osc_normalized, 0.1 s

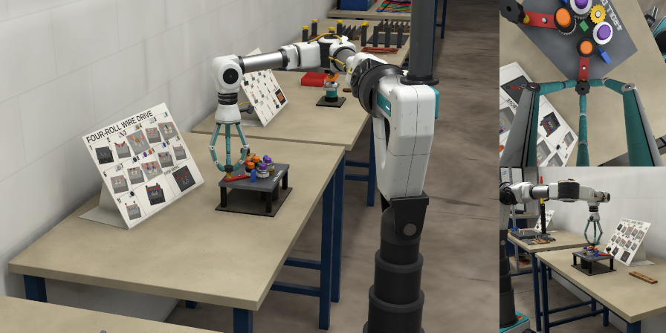R 400 -487 137, 0 1 -100, 5 100 1, 29, tips 0 -21 199, 18 10 199, -18 11 200. Base. Camera 546 1626 927, -9 -93 -35, -99 10 -1

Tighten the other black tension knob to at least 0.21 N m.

[0.000, -0.001, 0.036, 0.000, 0.000, 0.000, 0.60, 0.000, 0.000, 0.000, 0.000, 0.000, 0.000, 0.000, 0.000, 0.000, 0.000, 0.000, 0.000]
